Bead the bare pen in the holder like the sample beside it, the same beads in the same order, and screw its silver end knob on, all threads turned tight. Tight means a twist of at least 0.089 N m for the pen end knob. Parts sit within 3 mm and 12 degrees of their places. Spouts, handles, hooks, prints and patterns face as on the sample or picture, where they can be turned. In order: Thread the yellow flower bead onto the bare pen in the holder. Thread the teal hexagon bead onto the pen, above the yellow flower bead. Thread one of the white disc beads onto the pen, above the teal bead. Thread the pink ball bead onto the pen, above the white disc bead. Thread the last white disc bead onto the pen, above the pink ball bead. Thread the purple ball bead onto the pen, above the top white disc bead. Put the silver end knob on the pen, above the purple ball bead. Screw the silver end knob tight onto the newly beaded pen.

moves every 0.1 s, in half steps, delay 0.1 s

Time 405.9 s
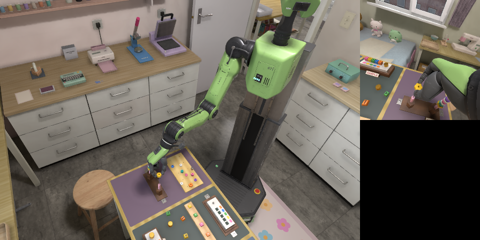C544 R484742409512595472408500460010t515529624i516564625m507544568r490541560e546713488

R511516485
R512520486
R514526485501498501500
R512530484504494504500
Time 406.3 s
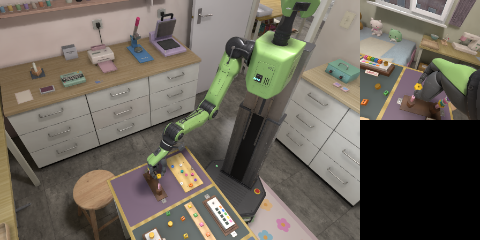C544 R484745409512595472408500460010t515529624i516564625m507544568r490541560e546713488

R511536485507492505500
R511538485508492503500
R512538484508490503500
R512538484510490505500
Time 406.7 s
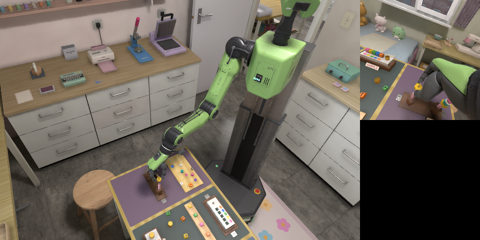C544 R484752409512597478412500453010t515529624i516564625m507544568r490541560e546713487

R511536485508490506500
R512532486508490506500
R512526486507490505500
R511522485506494503500
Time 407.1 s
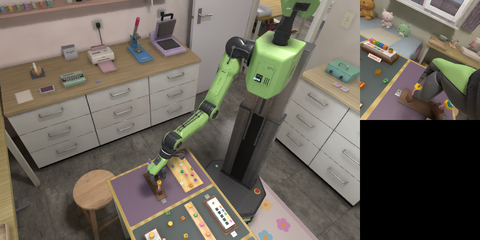C544 R484759409510598484416500446010t515529624i516564625m507544568r490541560e546712486

R511514485503496503500
hold
hold
hold
Rt501502500i500498500
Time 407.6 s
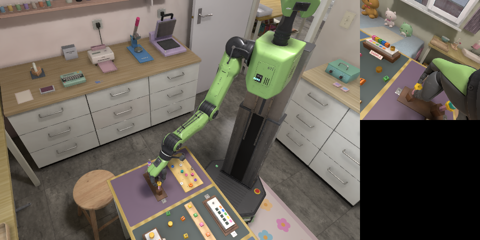C544 R484760409509599485417500444010t515529624i516564625m507544568r490541560e546712485

Rt499500500i500499500
Rt500498500i500501500
Rt500497500i500503500
Rt500496500i500504500
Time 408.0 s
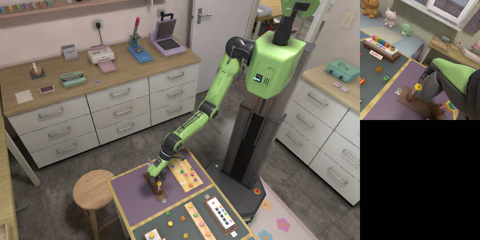C544 R484760409509599485417500444012t515527624i516565626m507544568r490541560e546712485

Rt500494500i500507500m500500501r500500501
Rm500500502r500499503
Rr500499504
Rm500500504r500499504
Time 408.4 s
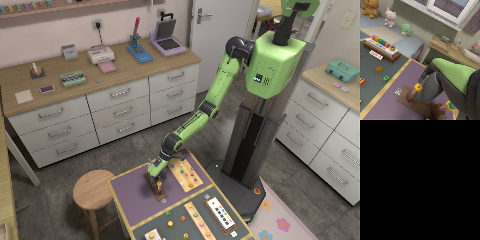C544 R484760409509599485417500444021t515522624i516572626m507544570r490541563e546712485

Rm500500504
hold
Ri499500500r500500501
R509498489500502500500
R507490493500504500500
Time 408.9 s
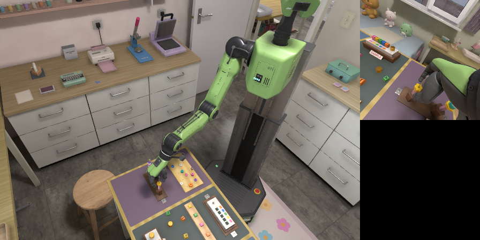C544 R484760409509598485417500444022t515521624i515572626m507544574r490540566e546712486

R508476503500506500500
R511460515499510499500
R524460532496516498500
R544474552490522495500
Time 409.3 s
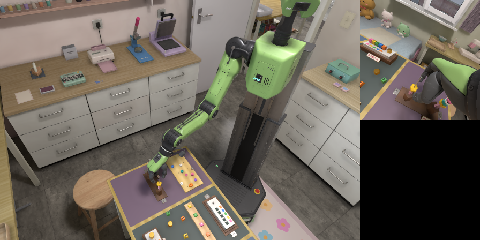C544 R484752413509598483414499450022t515521624i515573626m507544574r490540566e547715492

R562498560489522494500
R572522556489516494500
R574542549489512494500t500502500i500497500
R573554542490508495500t501506499i501493499m500500499r500500499
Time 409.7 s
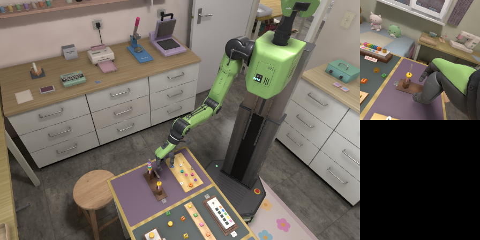C544 R495752428511596473408500462022t515521624i515573626m507544574r490540566e559721509

R572564535492504497500t500503500i500496500m500500501r500500501
R571570531492502497500t500503499i500497499m499500500r499500500
R561568526t500506499i500494499m500500498r500500498
R550560520497500500500t501500500i500499500m499500500r500500499
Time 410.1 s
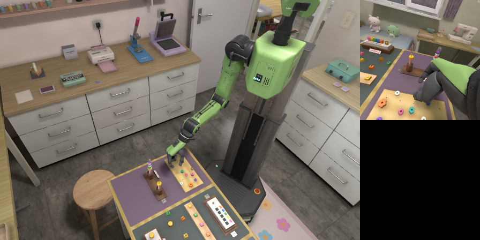C544 R508765438513593466406500465015t515526624i515567625m506543574r490540566e571722522

R541550509t500503500i500496500m500500499r500500499
R531538502500500500500t500497501i500502501m500500502r500500501
R524526497t500499501r500500501
R517514495i500503500
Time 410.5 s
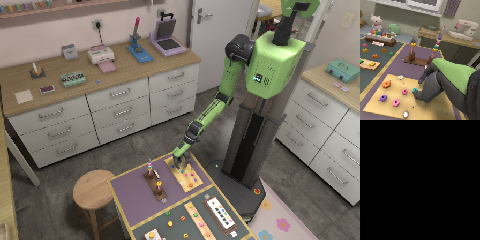C544 R514774442514593465407500464012t515527624i515565625m506543573r490540565e575721525

R513508494
R510506491
hold
hold
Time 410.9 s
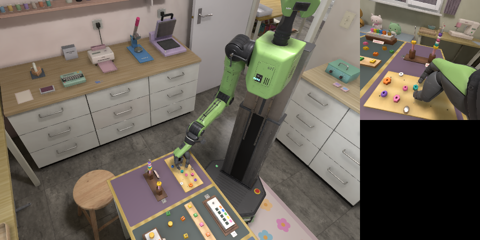C544 R514775443514593465407500464014t515527625i515567625m506543574r490540566e575721526

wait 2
R509508483501500501500
R507512478
R507516478
R507522481
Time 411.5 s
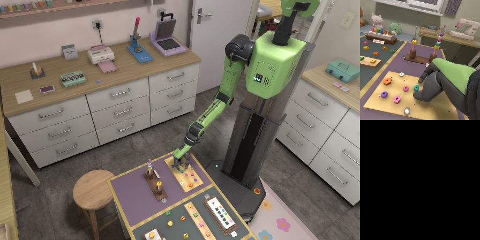C544 R514776441514593465407500463014t515527625i515567625m506543574r490540566e575722524

R508520485501500501500
R511516488
hold
R510508491
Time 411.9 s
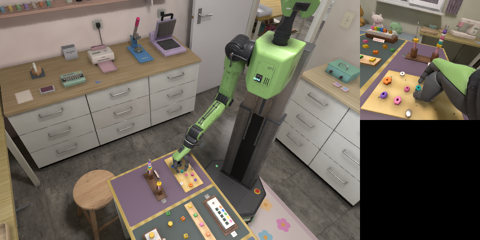C544 R514779440514593465407500463014t515527625i515568625m506543574r490540566e574722522

R510506491t500506500i500501500
hold
Rt500506500
Rt500505500
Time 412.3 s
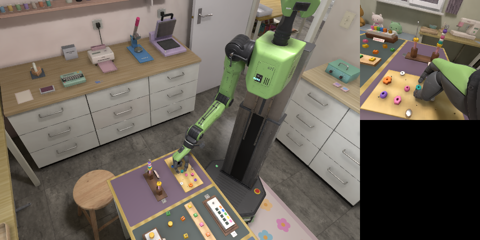C544 R514780440514593465407500463010t515531625i516568625m506543574r490540566e574722522

Rt499505500
Rt499505500
Rt500505499
Rt500505499
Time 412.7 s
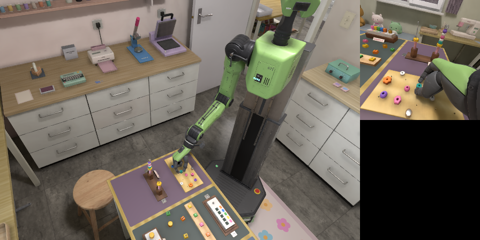C544 R514780440514593465407500463004t515537625i516568625m506543574r490540566e574722522

Rt500505500
Rt500501500i499499500
Rt501504498i500494499m500500498r500500499
Rt501505497i500493498m500500497r500500497
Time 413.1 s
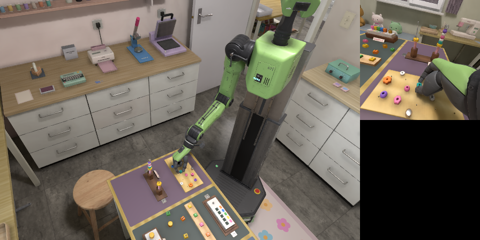C544 R514780440514593465407500463002t515539625i515569625m506543574r490540566e574722522

Rt501507498i501491499m500500497
Rt501505499i501493499m500500497r500500497
Rt500502500i500496500m500500497r500500497
Rt500503499i500496499m500500497
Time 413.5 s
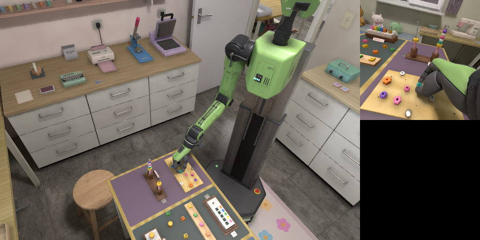C544 R513779440514593465407500463000t515540624i515568626m506544570r490540562e574722522

Rt500504499i500494499m500500497r500501498
R512504489t501506498i501493498
R510494491i501492498m500501498r500501498
R509482489500502500500t501505498i501493498m500501498r500501498
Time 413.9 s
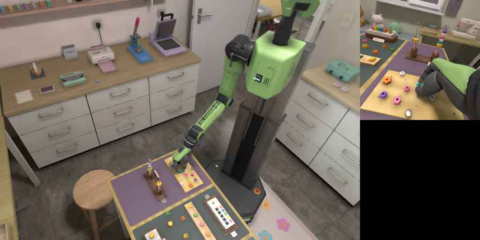C544 R514779440514593465407500463000t515540624i515568625m507544567r490541560e574722523

R506462486t501503499i500496499m500500499r500501499
R504444480m500500501r500500501
R496430474501502501500
R489422467501504501500
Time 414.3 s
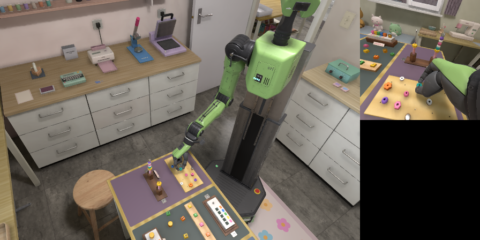C544 R512769439514593465407500464001t515539624i515567625m507544566r490542559e573722522

R482422459500504500500
R477426453500504500500
R470434446501504501500
R465442440501504501500
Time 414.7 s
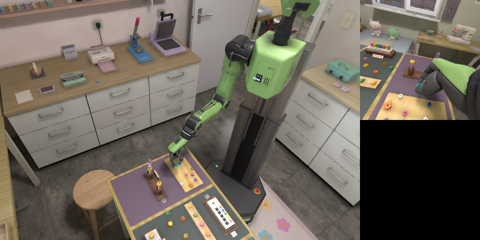C544 R505751433512593465406500466001t515539624i515567625m507544567r490542560e564722514

R458452436501504499500
R455462433500504500500
R459478437501504501500
R466490444
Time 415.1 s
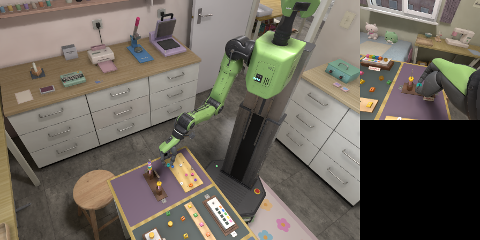C544 R494741421512593464405500469001t515539624i515567625m507544567r490542560e553718500

R478498455
R490502466
R500506476
R505504482499502501500
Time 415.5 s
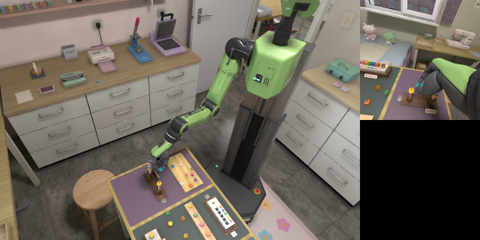C544 R487739415511593465405500469001t515539624i515567625m507544567r490542560e549716495

hold
R511506485
hold
hold
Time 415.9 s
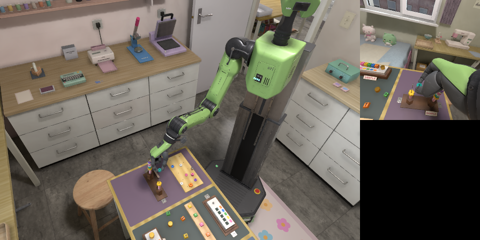C544 R486740415511593464405500470001t515539624i515567625m507544567r490542560e549716495

hold
R512504481500496506500
R513506475499490511500
R514508471498488515500
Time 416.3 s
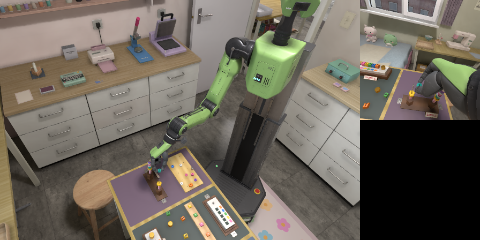C544 R486740414509593464406496466001t515539624i515567625m507544567r490542560e549716495

R513508470495488518500
R513508470493488517500
R514508474495492515500
R512510478495494510500t500504499m500500501r500500501
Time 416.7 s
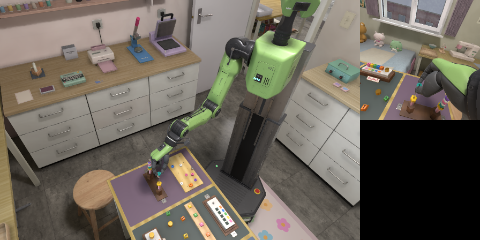C544 R486740410501592460411483458001t515539624i515567625m507544567r490542560e552717495

hold
R512508486500500503500
R511506488
hold
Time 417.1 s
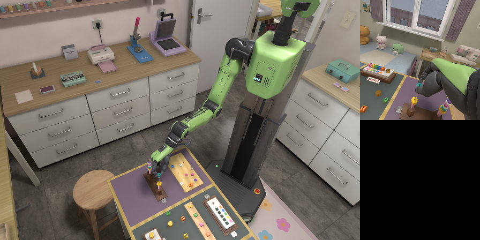C544 R486741409500591459412481457001t514540624i515567625m507544568r490542560e553717496

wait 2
R509506486
R509508486
R511512488
R511516488
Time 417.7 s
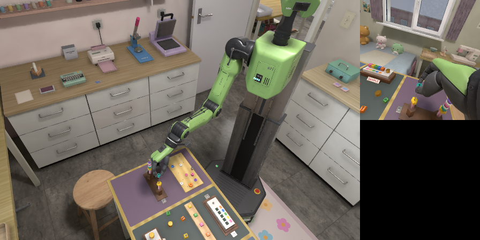C544 R486742409500591459412481457001t514540624i515567625m507544568r490542560e552717496

R511522488
R511528488499502499500
R512534489496504498500
R512540489496504498500
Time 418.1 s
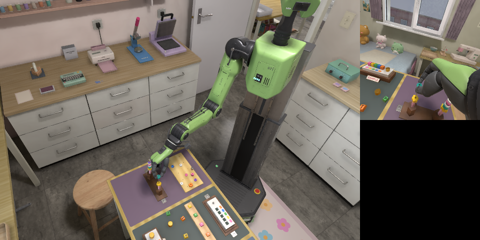C544 R486746409500591458411481458001t514540624i515567625m507544568r490542560e553718496

R511540488494506497500
R511538488492506497500
R510536491493506498500
R510532491494506497500
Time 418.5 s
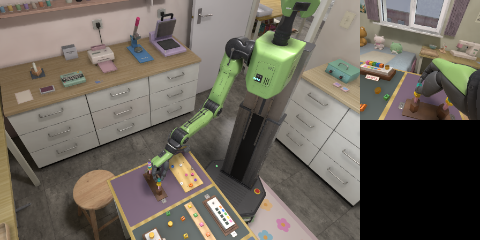C544 R486753409501588453409481462001t514540624i515567625m507544568r490542560e554718497

R510526491496504498500
R509516489
R509508489
hold
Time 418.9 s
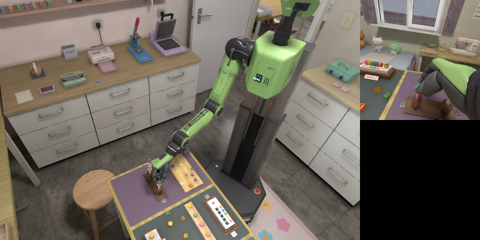C544 R486757409501587451408481465001t514540624i515567625m507544568r490542560e554718498

hold
Rt500502500i501497500
Rt500490502i500507502m500500501
Rt499471503i499519502m500499503r500499502
Rt501462501i499532499m500499505r500499504
